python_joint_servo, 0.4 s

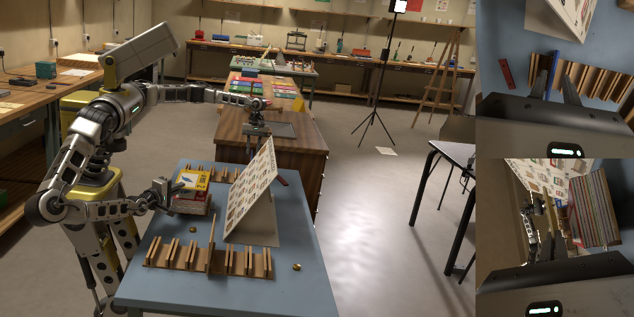R joints -16 59 -37 130 14 14 106, 301 -77 128, 53 85 0, 0 0 -100, 4. L joints 88 46 -88 66 -82 86 111, 547 305 154, 0 -18 -98, -100 -1 1, 30. Torso joints 437. Base. Camera 511 -1387 742, -1 94 -35, 99 5 10
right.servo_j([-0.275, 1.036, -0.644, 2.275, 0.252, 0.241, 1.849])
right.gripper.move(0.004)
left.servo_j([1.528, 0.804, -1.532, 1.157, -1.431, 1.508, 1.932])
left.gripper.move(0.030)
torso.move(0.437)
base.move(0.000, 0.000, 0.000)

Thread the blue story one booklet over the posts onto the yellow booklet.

right.servo_j([-0.274, 1.031, -0.648, 2.270, 0.248, 0.241, 1.849])
right.gripper.move(0.000)
left.servo_j([1.522, 0.804, -1.533, 1.158, -1.438, 1.498, 1.929])
